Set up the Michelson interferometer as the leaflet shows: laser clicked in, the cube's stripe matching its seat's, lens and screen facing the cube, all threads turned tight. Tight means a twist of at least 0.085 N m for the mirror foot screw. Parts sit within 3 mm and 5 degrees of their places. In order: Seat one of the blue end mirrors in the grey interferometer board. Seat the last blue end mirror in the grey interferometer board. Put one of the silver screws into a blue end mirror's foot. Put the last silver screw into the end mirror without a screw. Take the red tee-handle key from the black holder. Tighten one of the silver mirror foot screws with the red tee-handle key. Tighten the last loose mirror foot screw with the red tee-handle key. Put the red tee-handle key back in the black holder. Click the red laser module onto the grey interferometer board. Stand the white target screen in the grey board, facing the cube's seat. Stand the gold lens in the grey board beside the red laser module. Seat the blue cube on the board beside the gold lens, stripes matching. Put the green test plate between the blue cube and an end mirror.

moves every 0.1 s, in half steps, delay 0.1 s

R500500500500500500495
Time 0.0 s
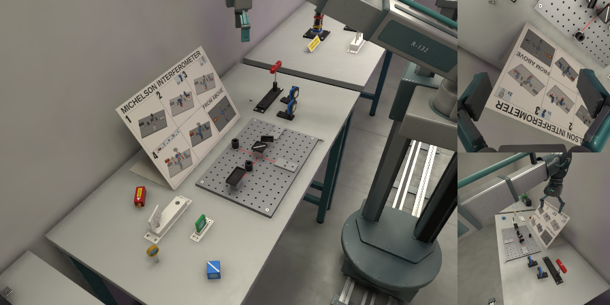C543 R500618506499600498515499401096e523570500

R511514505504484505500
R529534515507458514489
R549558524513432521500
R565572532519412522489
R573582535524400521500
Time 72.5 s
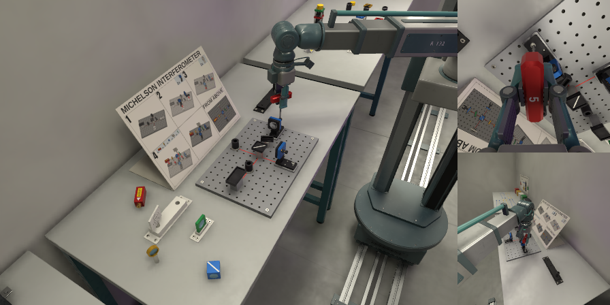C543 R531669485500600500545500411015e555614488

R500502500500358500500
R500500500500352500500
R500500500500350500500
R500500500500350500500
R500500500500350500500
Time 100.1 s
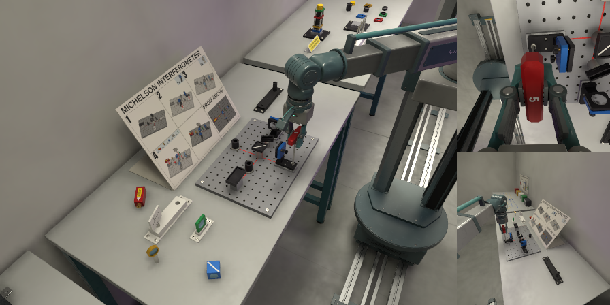C543 R536670437500600500431500572015e559616447

R502502501500652500500
R502502501500652500500
R503502499500652500500
R501502498498652499500
R501502498498652499500
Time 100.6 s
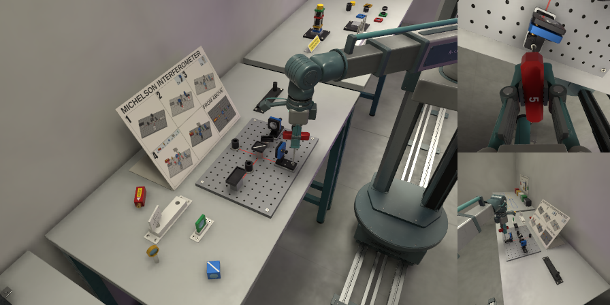C543 R536670437500600500524500597015e559616447

R501502498498652499500
R501502498498652499500
R501502498498652499500
R501502498498652499500
R501502498498652499500
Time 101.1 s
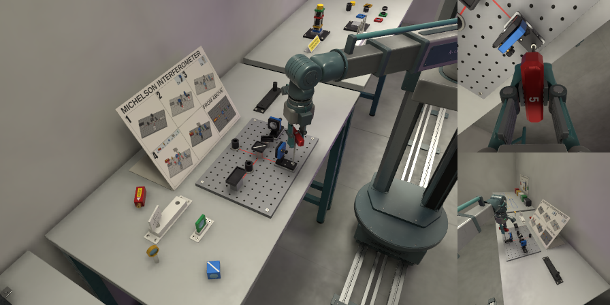C543 R536670437500600500598500520015e559616447

R501502498498652499500
R501500498498644499500
R501494498498604499500
R501488498
R500484500500514500500
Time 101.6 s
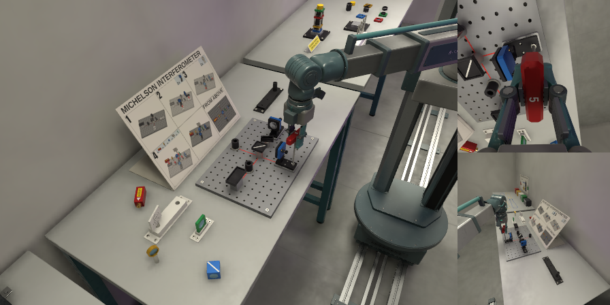C543 R536670437500600500567500425015e559616447

R500488500500486500500
R497496501500440500500
R498500499500396500500
R500502500500366500500
R502500501500354500500
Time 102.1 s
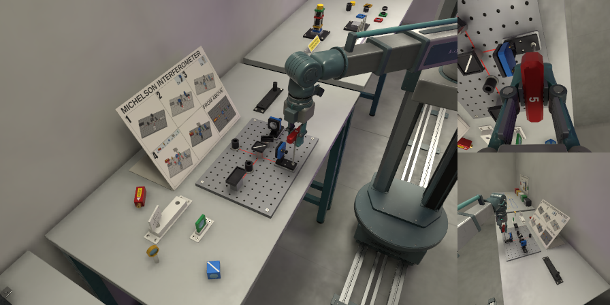C543 R536668437500600500586500449015e559614447

R502500501500350500500
R500500500500350500500
R500500500500350500500
R499500502500350500500
R499500502500348500500
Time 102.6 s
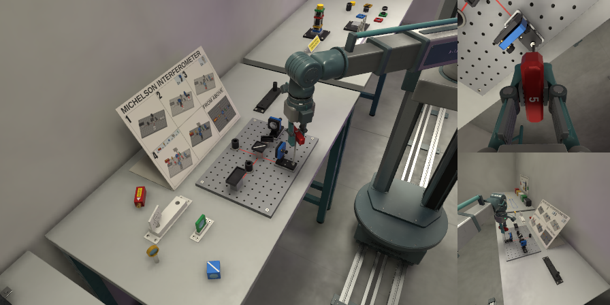C543 R536669437500600500590500543015e559614447

R499500502500348500500
R500500500500350500500
R500500500500350500500
R500500500500350500500
R498500499500348500500
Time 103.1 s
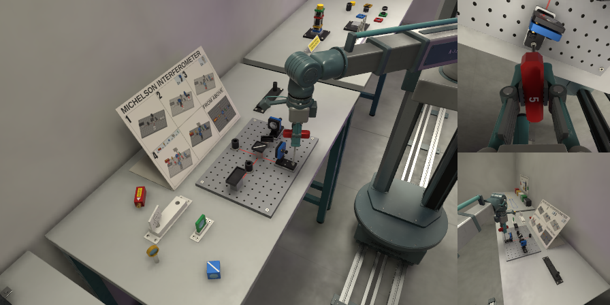C543 R536669437500600500490500599015e559614447

R498500499500348500500
R498500499500348500500
R500500500502350501500
R500500500502350501500
R500498500500350500500
